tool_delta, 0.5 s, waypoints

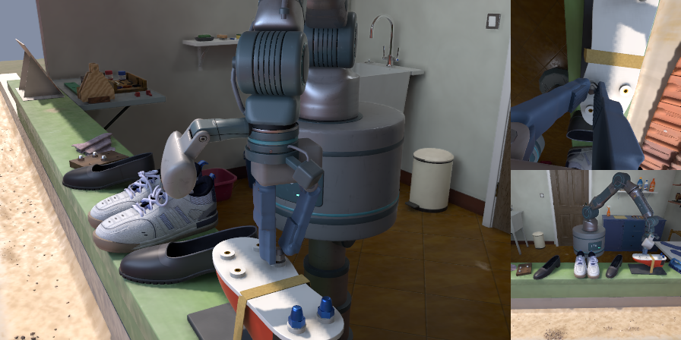R 20 324 605, 0 100 0, -96 0 -28, 12. Base. Camera 470, 0 33 95, 100 1 0

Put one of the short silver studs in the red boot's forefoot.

R501500501500500500512 B500500500
